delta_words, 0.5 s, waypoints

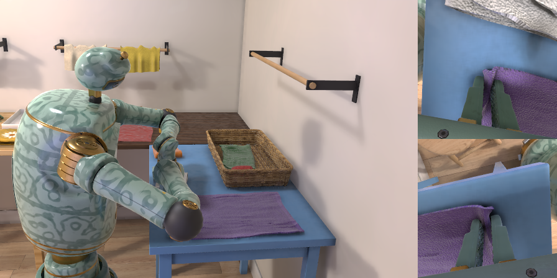R -86 701 1098, 7 100 1, -99 7 -15, 12. L -119 701 1341, 8 100 1, 99 -8 14, 11. Base. Camera 715, 1 33 94, 100 -4 0

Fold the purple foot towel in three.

R right 8 down 1 tipaway 0 close 7 L right 7 down 2 away 1 tipleft 1 close 6 B500500500
